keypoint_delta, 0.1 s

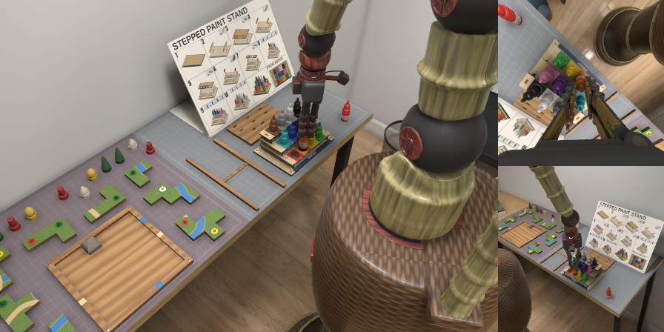R 158 816 933, 0 100 0, 5 0 -100, 17. Base. Camera 1722, 0 72 69, 100 0 0

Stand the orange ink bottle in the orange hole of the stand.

R499507500501500494500499503 B500500500
